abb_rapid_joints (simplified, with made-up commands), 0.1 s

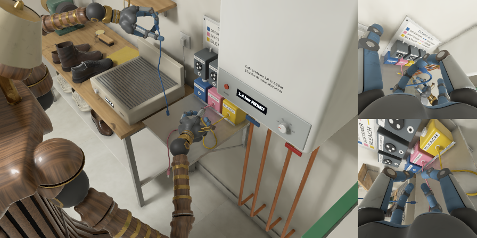R joints 50 46 -93 120 14 -40 -127, 730 65 1003, 73 64 -26, -39 8 -92, 36, tips 0 -28 179, 28 0 179, 0 28 179, -28 0 179. L joints 91 93 -65 129 -104 43 33, 684 370 1358, 89 -31 -34, 32 -11 94, 0, tips 0 9 161, 115 0 177, 1 -10 161, -115 0 177. Torso joints 308. Base. Camera 144 -917 2115, 31 64 -70, 88 -47 -4
T_ROB_R: MoveAbsJ [50.3,45.9,-92.7,119.9,14.0,-40.0,-127.2], v10, fine, tool0;
T_ROB_R: g_MoveTo 36.2;
T_ROB_R: Set_thumb [0.0,-28.0,178.7];
T_ROB_R: Set_index [27.8,0.4,178.7];
T_ROB_R: Set_middle [0.0,27.8,178.8];
T_ROB_R: Set_ring [-27.8,-0.5,178.8];
T_ROB_L: MoveAbsJ [90.6,92.6,-65.3,129.4,-104.2,43.4,32.9], v10, fine, tool0;
T_ROB_L: g_MoveTo 0.0;
T_ROB_L: Set_thumb [0.0,9.3,160.8];
T_ROB_L: Set_index [114.9,0.4,177.5];
T_ROB_L: Set_middle [0.9,-10.2,161.0];
T_ROB_L: Set_ring [-115.2,-0.2,177.5];
Set_torso [307.8];
Set_base [0.0,0.0,0.0];

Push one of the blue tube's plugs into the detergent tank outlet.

T_ROB_R: g_MoveTo 36.3;
T_ROB_R: Set_thumb [0.0,-28.0,178.5];
T_ROB_R: Set_index [27.8,0.4,178.8];
T_ROB_R: Set_middle [0.0,27.5,178.2];
T_ROB_R: Set_ring [-27.7,-0.4,178.8];
T_ROB_L: MoveAbsJ [90.6,92.6,-65.3,129.4,-104.1,43.4,33.0], v10, fine, tool0;
T_ROB_L: Set_thumb [0.0,-10.7,141.7];
T_ROB_L: Set_index [114.8,0.3,177.6];
T_ROB_L: Set_middle [-0.1,20.9,128.8];
T_ROB_L: Set_ring [-115.1,-0.2,177.5];
Set_base [-0.1,0.0,0.0];
